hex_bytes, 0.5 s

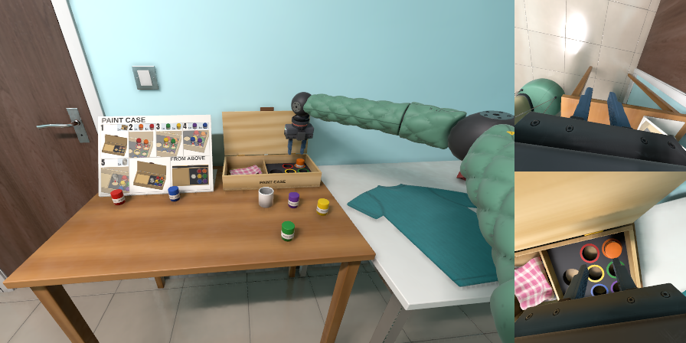R 170 340 863, -1 98 18, 100 0 9, 44. L -711 281 430, -1 100 0, -5 0 100, 29. Base. Camera 1245, 0 46 89, 100 0 0

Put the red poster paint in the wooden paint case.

5372F97928128077E6928802806805800800800BD8800800800
